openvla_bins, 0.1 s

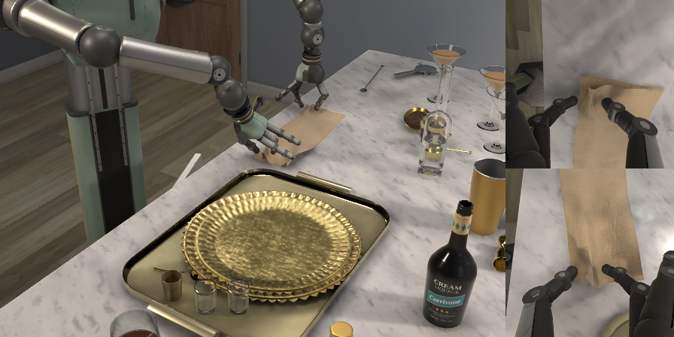R 32 -54 1741, 37 58 73, 86 7 -50, 36, tips 0 -28 145, 23 103 129, 0 26 146, -23 99 132. L 186 -211 2021, 0 86 50, 89 23 -39, 36, tips 0 27 145, 23 -102 129, 0 -26 146, -23 -103 129. Camera 861, 0 -86 -50

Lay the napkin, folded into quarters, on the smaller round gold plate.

129 123 125 128 128 128 74 128 128 128 128 128 128 128 128 128 128 128 128 128 123 125 128 128 128 73 128 128 128 128 128 128 128 128 128 128 128 128
